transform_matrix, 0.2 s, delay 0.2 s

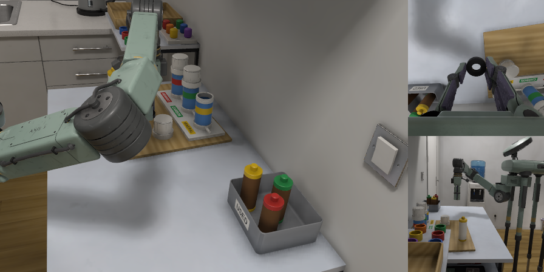R 603 133 183, 0 0 -100, 5 100 0, 39. Base. Camera 432 -717 652, 31 79 -53, 94 -32 8
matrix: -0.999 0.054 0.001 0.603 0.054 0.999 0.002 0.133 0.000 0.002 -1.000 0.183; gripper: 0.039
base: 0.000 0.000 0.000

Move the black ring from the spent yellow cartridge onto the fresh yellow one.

matrix: -0.999 0.054 0.000 0.603 0.054 0.999 0.001 0.133 0.000 0.001 -1.000 0.183; gripper: 0.031
base: -0.001 0.068 0.001
